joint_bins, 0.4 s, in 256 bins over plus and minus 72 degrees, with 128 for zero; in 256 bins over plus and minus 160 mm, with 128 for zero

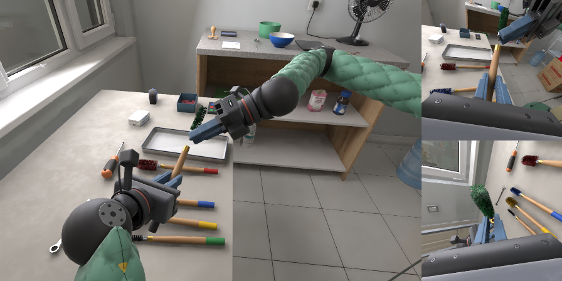R joints 90 53 -84 126 -141 60 -46, 791 -127 258, 83 31 -47, -28 -50 -82, 11. L joints 72 34 -66 91 -51 59 -59, 821 -35 200, -17 -91 -38, -98 19 0, 17. Torso joints 506. Camera 680 308 577, 14 -79 -59, -98 -20 4

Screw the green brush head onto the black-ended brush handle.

127 127 128 128 127 128 129 0 128 128 128 128 128 128 128 1 128
